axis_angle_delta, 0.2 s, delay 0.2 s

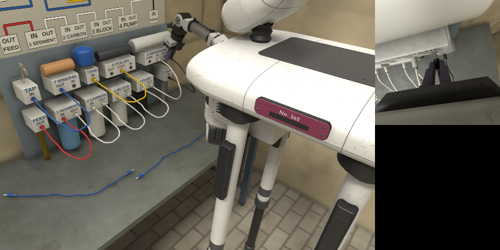R 865 -379 338, 42 0 -91, -1 -100 0, 12. Base. Camera -154 637 855, 54 -63 -55, -74 -67 3

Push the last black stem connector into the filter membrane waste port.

position: 0.9 0.0 -0.2; rotation: -0.94 -0.31 0.16 0.1; gripper: 0.0
base: 0.0 0.0 0.0
